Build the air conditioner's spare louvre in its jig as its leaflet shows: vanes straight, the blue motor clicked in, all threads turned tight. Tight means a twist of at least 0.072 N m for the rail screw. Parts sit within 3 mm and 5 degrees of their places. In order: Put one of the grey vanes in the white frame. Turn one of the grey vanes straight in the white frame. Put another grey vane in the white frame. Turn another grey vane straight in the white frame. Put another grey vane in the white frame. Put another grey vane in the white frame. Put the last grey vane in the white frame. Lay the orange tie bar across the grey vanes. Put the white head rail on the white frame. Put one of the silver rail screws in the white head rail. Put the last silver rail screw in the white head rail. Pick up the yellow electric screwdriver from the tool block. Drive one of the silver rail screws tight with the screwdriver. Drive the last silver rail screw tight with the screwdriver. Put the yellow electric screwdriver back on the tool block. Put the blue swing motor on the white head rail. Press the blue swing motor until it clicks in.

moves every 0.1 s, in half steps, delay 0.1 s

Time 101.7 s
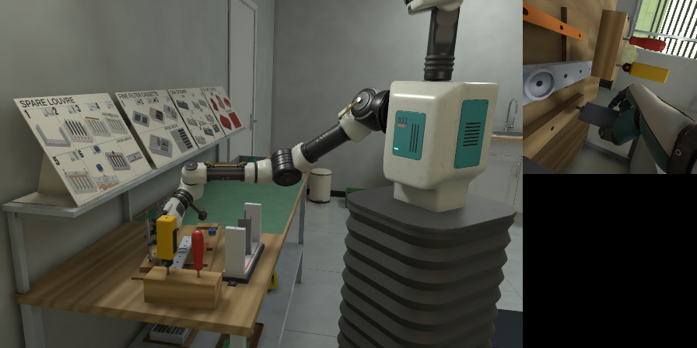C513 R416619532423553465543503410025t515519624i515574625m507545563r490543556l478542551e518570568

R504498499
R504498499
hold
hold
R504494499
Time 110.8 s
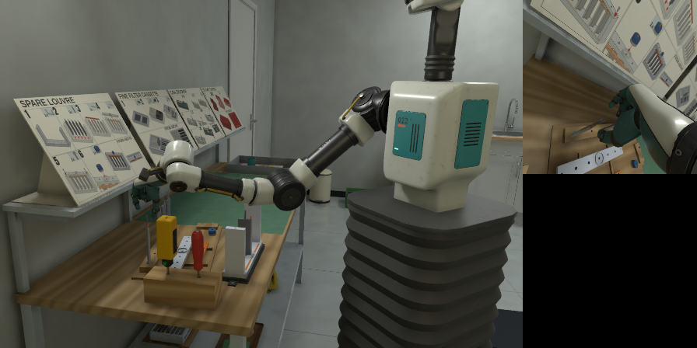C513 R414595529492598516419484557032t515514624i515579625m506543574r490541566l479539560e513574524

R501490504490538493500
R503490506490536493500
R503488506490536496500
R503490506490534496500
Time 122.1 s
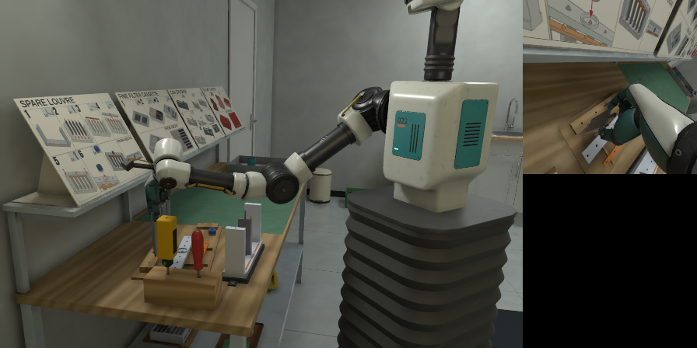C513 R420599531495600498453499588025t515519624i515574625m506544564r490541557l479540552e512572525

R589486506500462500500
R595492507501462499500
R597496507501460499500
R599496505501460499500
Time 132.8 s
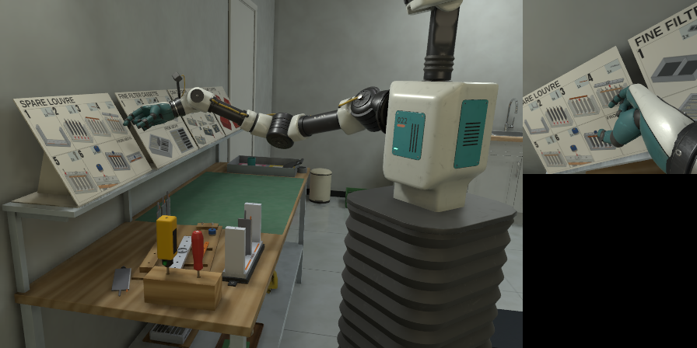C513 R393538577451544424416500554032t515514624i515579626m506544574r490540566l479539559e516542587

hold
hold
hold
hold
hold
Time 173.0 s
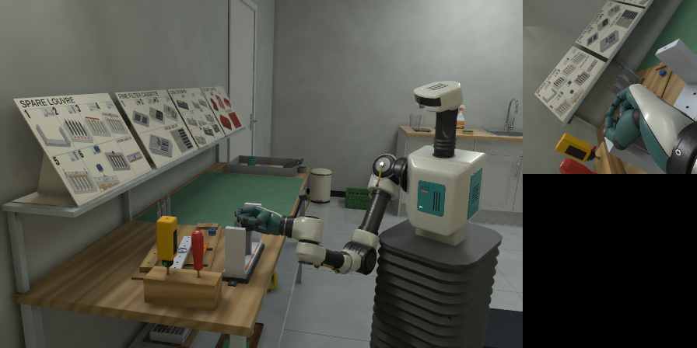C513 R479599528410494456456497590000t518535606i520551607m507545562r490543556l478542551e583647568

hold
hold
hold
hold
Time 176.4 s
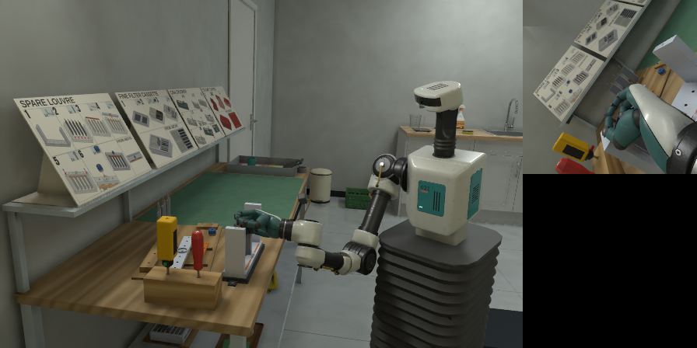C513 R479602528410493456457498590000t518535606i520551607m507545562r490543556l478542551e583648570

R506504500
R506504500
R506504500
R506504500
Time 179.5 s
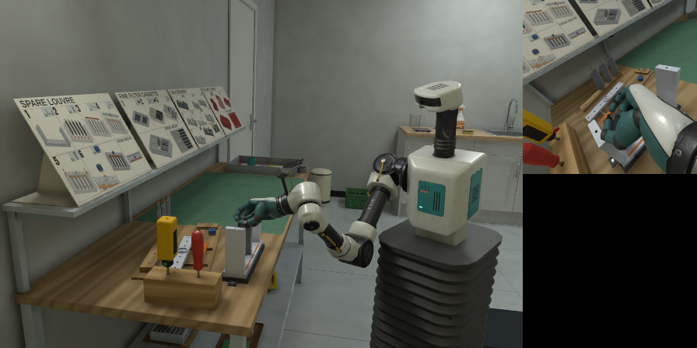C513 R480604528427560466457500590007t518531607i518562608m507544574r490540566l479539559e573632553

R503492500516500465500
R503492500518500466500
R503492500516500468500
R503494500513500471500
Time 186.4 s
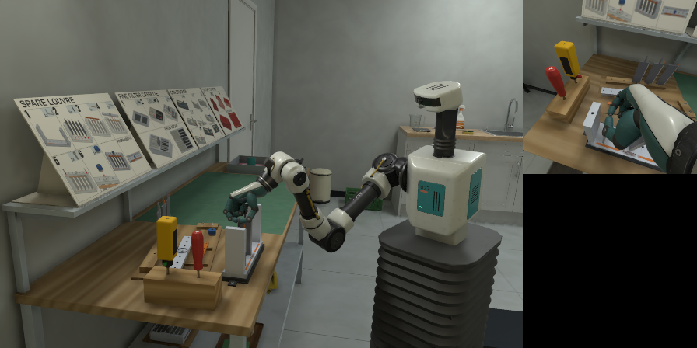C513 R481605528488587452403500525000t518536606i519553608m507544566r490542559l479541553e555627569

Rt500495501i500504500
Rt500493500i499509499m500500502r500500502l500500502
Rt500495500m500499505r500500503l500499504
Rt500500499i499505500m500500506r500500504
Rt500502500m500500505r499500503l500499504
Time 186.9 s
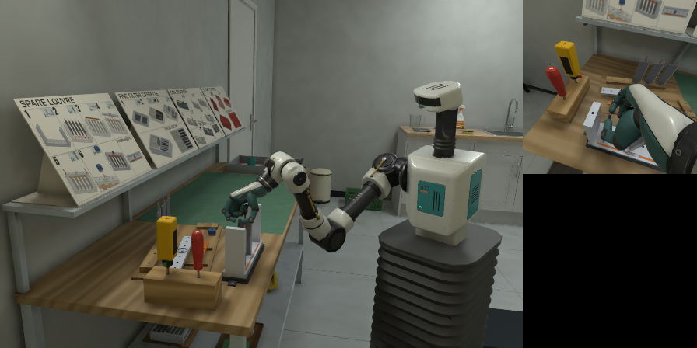C513 R481605528488587452403500525008t518530607i518561607m507544568r490541560l478540555e555627568

Rm499500503
Rr500500502
Rm500500502r500500502l501500501
hold
Rr500499501
R503494500r500499501
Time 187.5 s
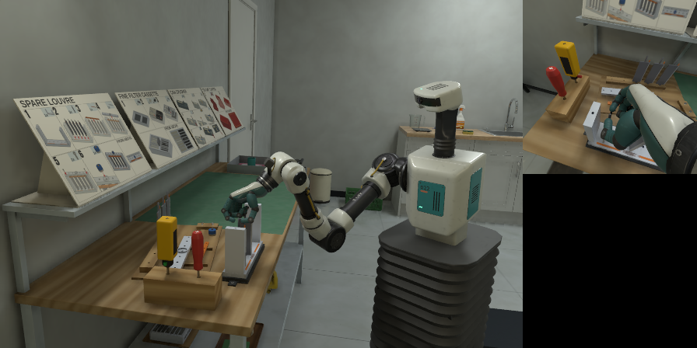C513 R481605528488587452403500524006t518532607i518563608m507543574r490541565l479539559e555627568

R503480500
R503462500
R503440500
R503428500
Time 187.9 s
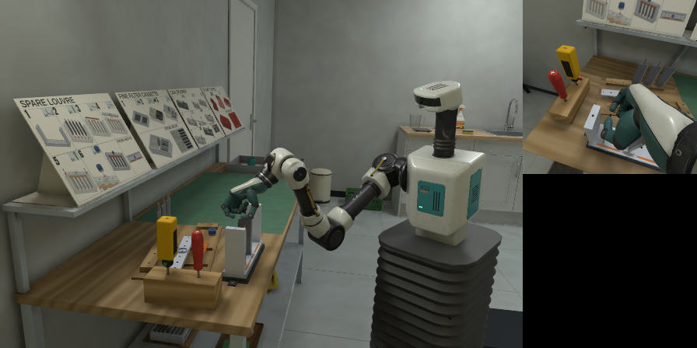C513 R481600528488587452403500525006t518532607i518563608m507543574r490540566l479539559e554624567

R504446502
hold
R503494500
hold
hold
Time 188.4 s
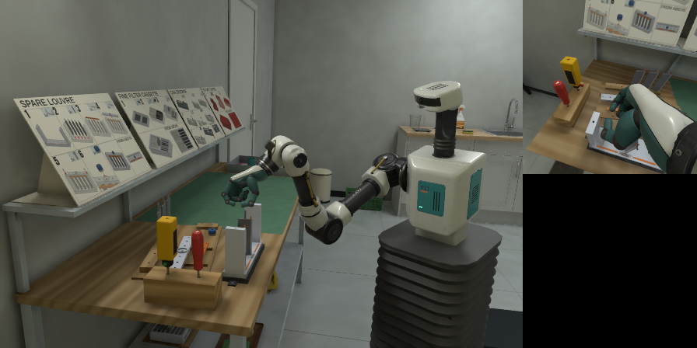C513 R481592528488587452403500524006t518532607i518563608m507543574r490540566l479539559e551617564

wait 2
Rt500497504i499504506
Rt500485514i497517515
Rt500471518i497533517
Rt499463512i499536509
Rt499472504
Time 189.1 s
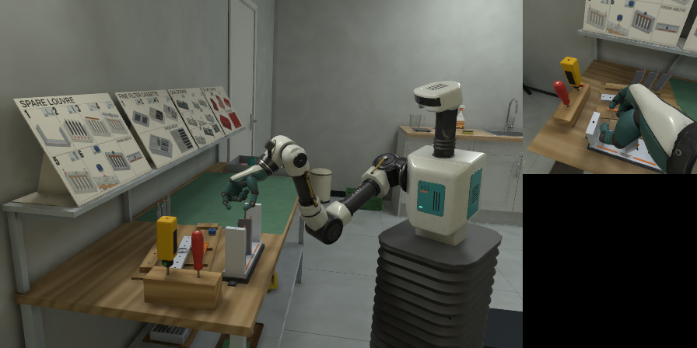C513 R481592528488587452403500524029t518518620i515581624m507543574r490540566l479539559e551618564

Rt498484499i501510498
Rt498493498i500503499
hold
R497496506497500500500t499507501i500495501
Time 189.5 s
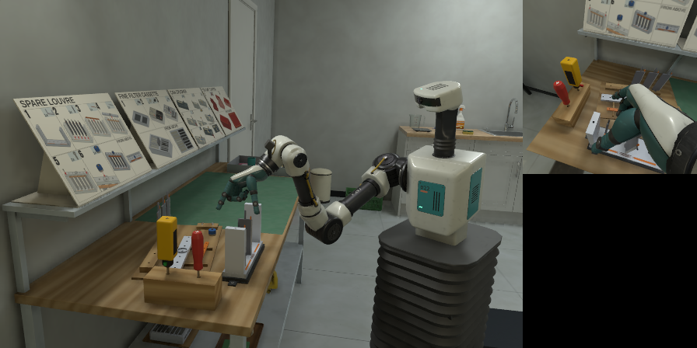C513 R481592528488587452403500524070t516489623i515605624m507543574r490540566l479539559e551618564

R471496533493500501500t500515502i500489502
R440494568489500503500i500487501
R423496590487500501500i500487500
R420496593484500501500t500504500i500489500
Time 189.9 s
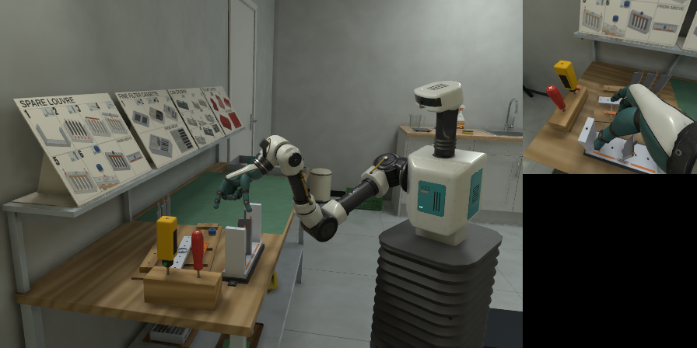C513 R475592534487585448403500525055t515499624i515595626m507543574r490540566l479539559e546618573

R423498590483500502500i500488500
R426500590483500502500t500501498i500488500
R428502593483500502500t500507499i500489500
R430502594482500501500t500510500i500488500
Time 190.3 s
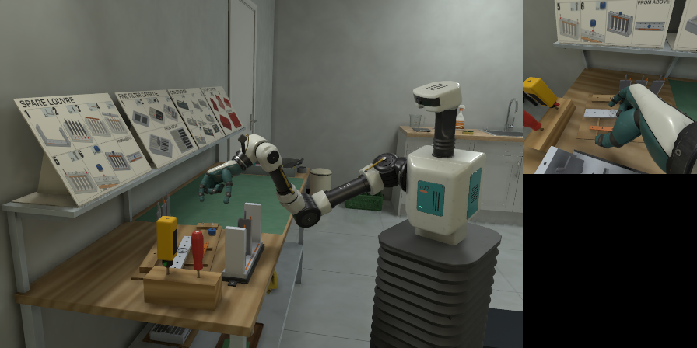C513 R457592554487578438403502524041t515505625i515578625m507543574r490540566l479539559e537613606

R430504597480500502500t500511500i500489500
R433506597480502502500t500511500i500494500
R435508600480502505500t500510500i500496500
R438510600479502507500t500510500
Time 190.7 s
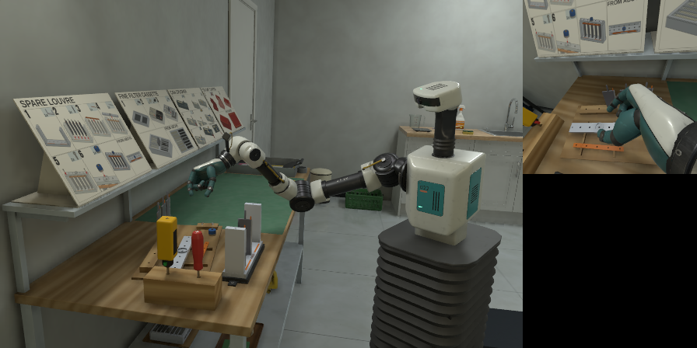C513 R442594574486569429403505524023t515518625i515567626m507543574r490540566l479539559e537606626

R441514603476504506500t500501499i500496499
R442518605474506508500t500510498i501488497m500500498r500500499l500500499
R445526605474508511500t500503499i500497499m499500500r500500501l500499500
R452532598473508512500t501513497i502491497m500500498r500500498l500500499
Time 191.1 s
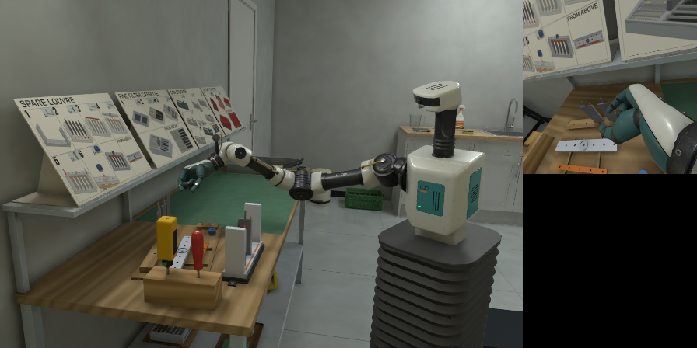C513 R431596591482557420403505524014t515524624i516562625m507543574r490540566l479539559e539601634

R461540578474510511500t500500501i499507502m500500501r500500501l500500501
R469544560476512512500t500503500i500499500m500500499r500501500l501500500
R479542536480510511500t501508498i501493498m500500497r500501498l500500498
R488534525484508510500t499498501i499504501m500500501r500500501l500500501
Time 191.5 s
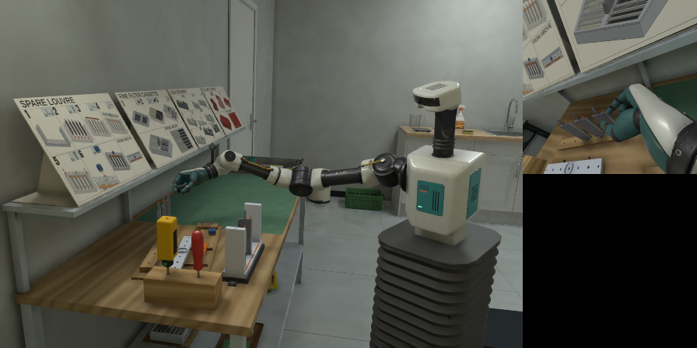C513 R421605609472538412405501531006t516531623i516560624m506544573r490540566l479539559e539598635

R495520513490506507500r500500501l500500501
R501510507494504503500t499493502m500500502
R504502502m500500501
R507498499500502500500
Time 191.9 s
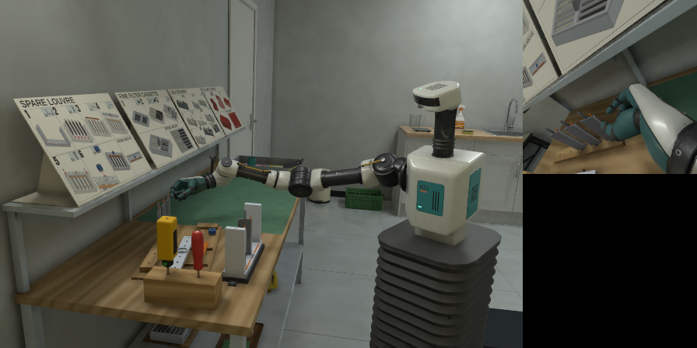C513 R418610612468531410406500534009t515529624i515564626m506544574r490540566l479539560e538598634

hold
hold
hold
hold
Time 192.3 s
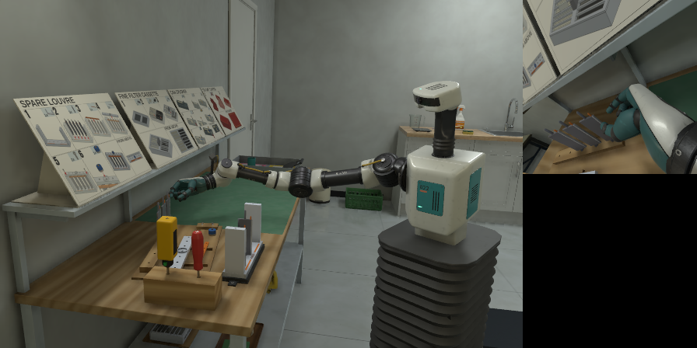C513 R418610612467531411406500534011t515528624i515564626m507543575r490541566l479539560e538599634

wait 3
R510492499
R511492497
hold
hold
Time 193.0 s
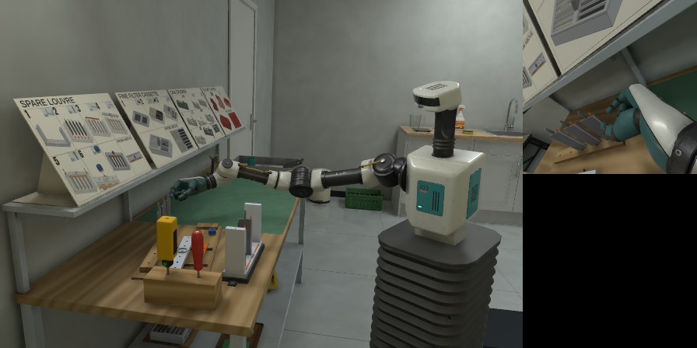C513 R419610611467531411406500534011t515528624i515564626m507543575r490541566l479539560e539599635

hold
R500502483500498500500
R494506467
R491510456
R493508457
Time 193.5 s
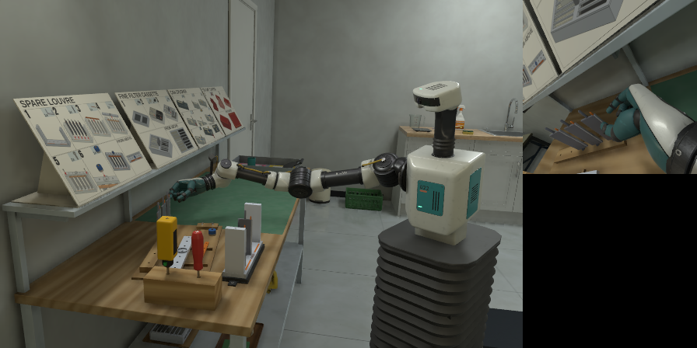C513 R417611608468531410406500533011t515528624i515564626m507543575r490541566l479539560e536599629

R497506465
R501502475
R503500486
hold
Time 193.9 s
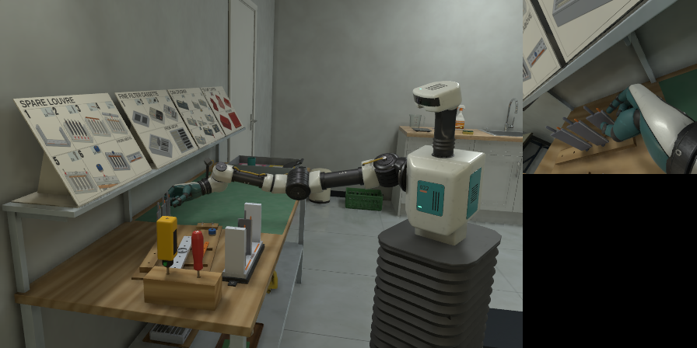C513 R415613601468531410406500533011t515528624i515564626m507543575r490541566l479539560e534597623

hold
R510494499
hold
hold
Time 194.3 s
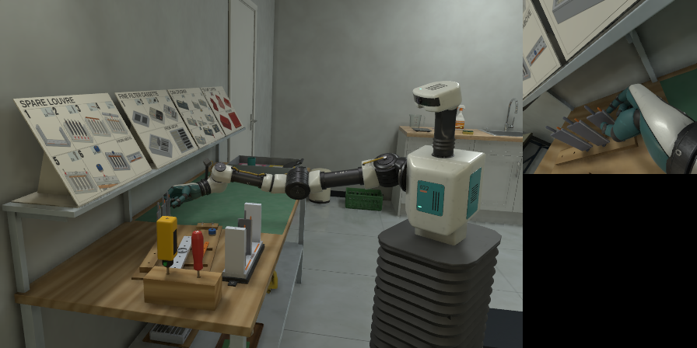C513 R415613601468531410406500533011t515528624i515564626m507543575r490541566l479539560e534598623

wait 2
Rt500505500i501494500
hold
Ri501494500
Rt500504500i501494500
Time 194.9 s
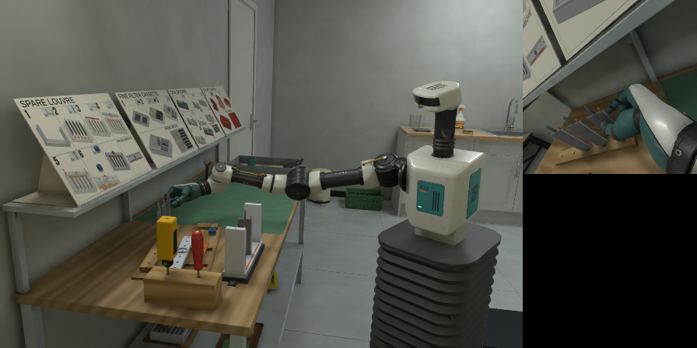C513 R415613601468531410406500533004t515532624i516560626m507543575r490541566l479539560e534598623

Rt500504500i500494500
Ri500494499
Rt500504500i501495499
Rt500501500i501498500
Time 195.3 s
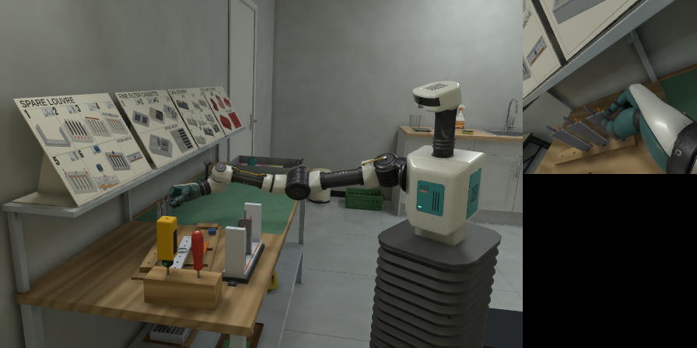C513 R415613601468531410406500533000t515535624i516554626m506543575r490541566l479539560e534598623

Rt501511496i502489496m500500498r500500498l500500499
Rt502521491i504478490m500500497r500500497l501500497
Rt503527487i505472485m500500497
Ri505474486m500500497r500500497l501501497
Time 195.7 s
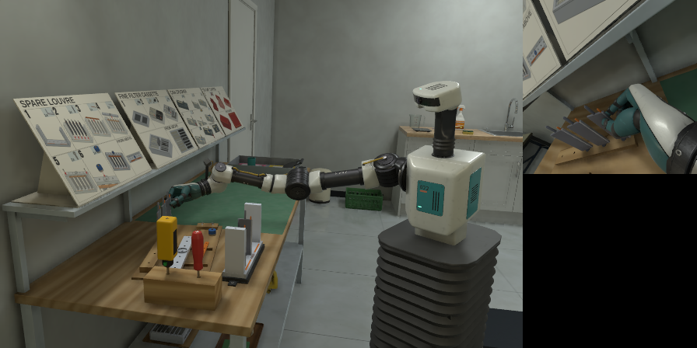C513 R415613601468531410406500533000t515537624i517552625m506544573r490541565l479539559e534598623

Rt503526488i505473486m500500497r500500497l501500497
Rm500500497
Rm500500497r500500497l500500498
hold
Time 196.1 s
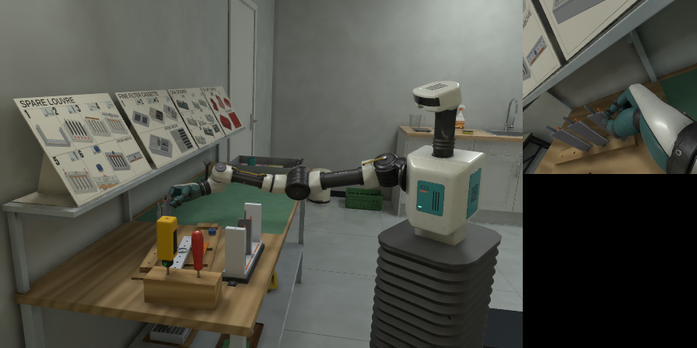C513 R415613601468531410406500533000t515538623i517552625m507544568r490540561l479539554e534598623

R508486500m500500497r500501497l500500498
R510470499
R513458502501502501500m500500497r500501498l500501498
R524460502503504497500
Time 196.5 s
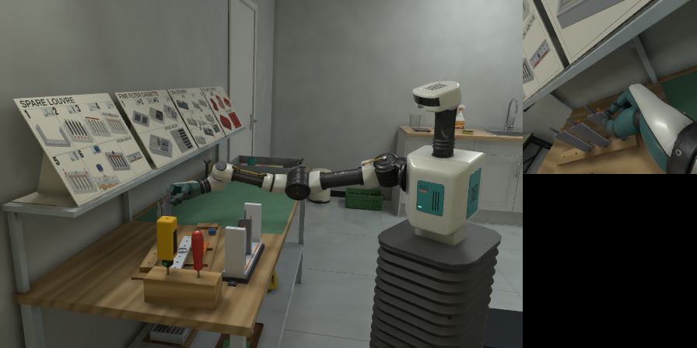C513 R415609601468531411406500534000t515538623i517551625m507544565r490541558l479540552e535599625

R531466501504508496500t504526489m500501498r499501498
R535468497506510494500
R536466491506516492500m500501499r499501499l500501499
R536462485507522490500
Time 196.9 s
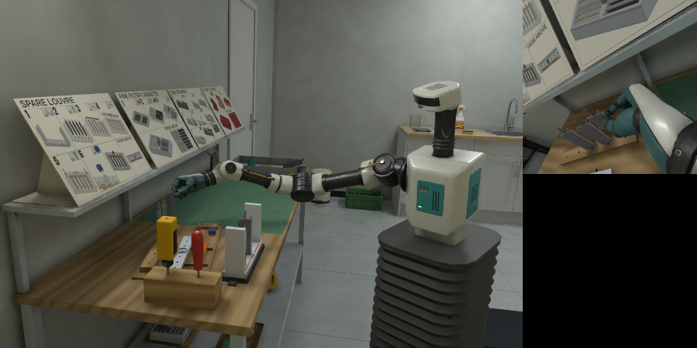C513 R420604601463537415409503541000t515538624i517552626m507545563r490542556l478541551e541604636

R540462476507528490500
R545462466509532492500
R553464457506536494500
R559468452503538497500
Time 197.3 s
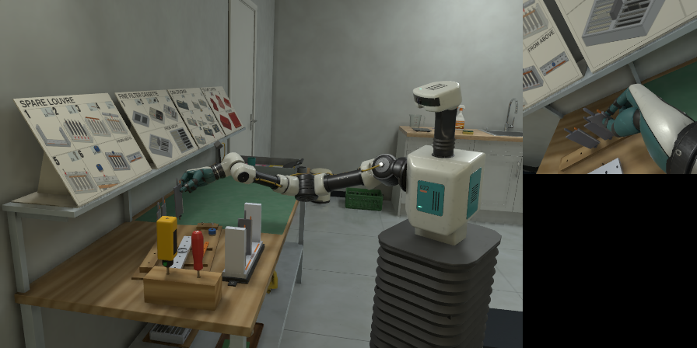C513 R428597595448544427420505560000t515538624i517552626m507545563r490542556l478541551e544607640

R563474453503538500500
R566478454501538501500
R572480454500538503500t506526488r500501500
R576482452500540503500
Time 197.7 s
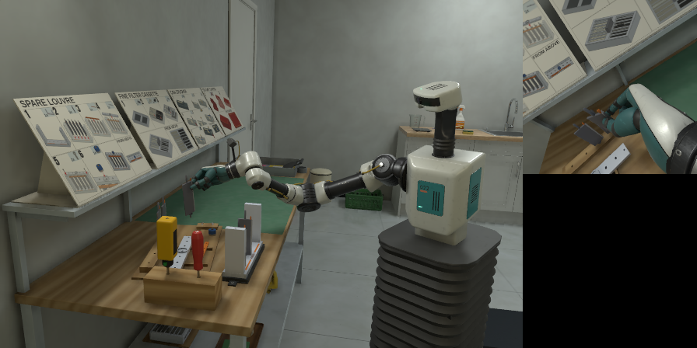C513 R440593586430544444439503579000t515538624i517552626m507545563r490542556l478541551e545618630

R579484455500540503500
R580486457498538504500
R583486457498538504500
R586488457498538504500
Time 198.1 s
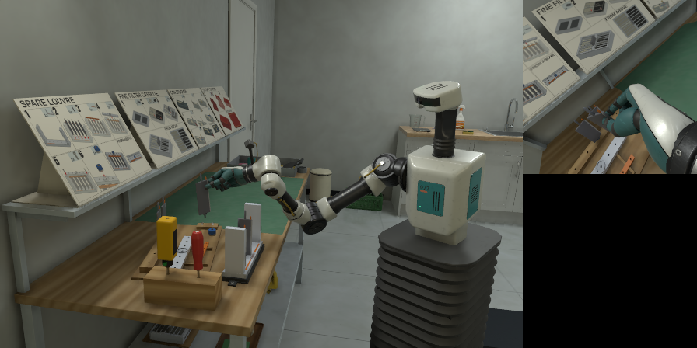C513 R456590579416541465462502593000t515538624i517552626m507545563r490543556l478541551e548630604

R584490458500538503500
R583494460500538503500
R583496460500540503500
R582500461500540503500
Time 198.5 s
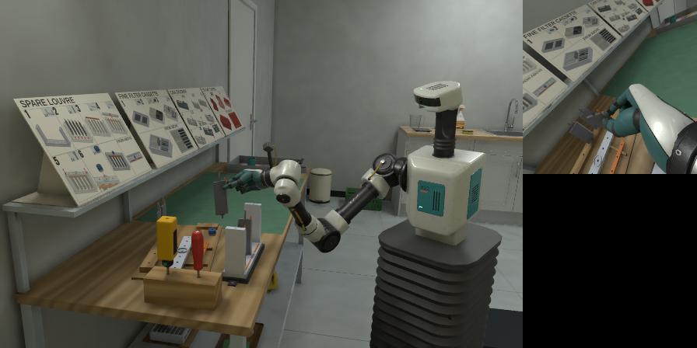C513 R470589573409539486485502599000t515538624i517552626m507545563r490543556l478541551e554634585

R580506462501538504500
R576516466501536504500
R571528473501536504500
R561538480501536507500
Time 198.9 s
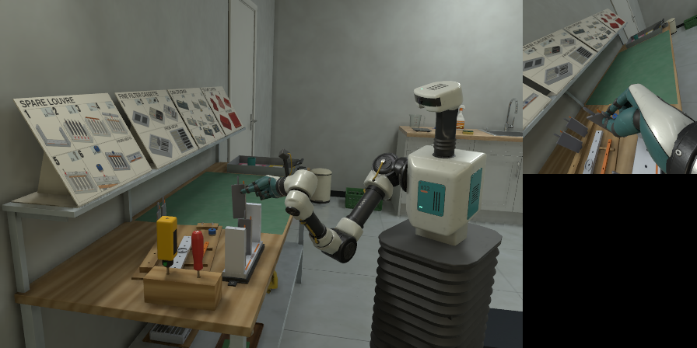C513 R488592567407535514515501599000t515538624i517552626m507545563r490543556l478541551e567637566

R547546488501532507500
R534550495503528506500
R523548501501520504500
R511544500501510501500
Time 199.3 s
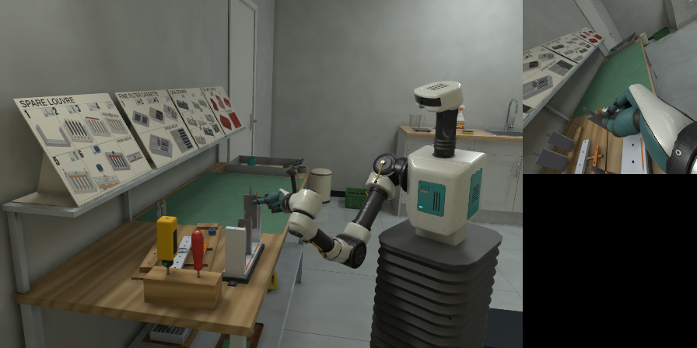C513 R495601567410530533535501594000t515538624i517552626m507545563r490543556l478541551e573640565

R504532499
R501522499
R503510500
hold
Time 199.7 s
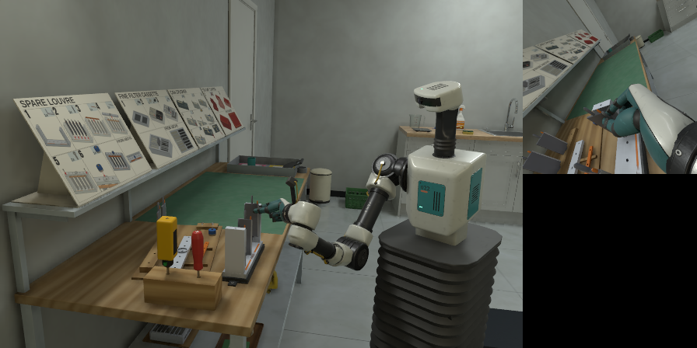C513 R495607567411530534536501593000t515538624i517552626m507545563r490543556l478541551e575642566

hold
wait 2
Rt507526488i505474486
hold
hold
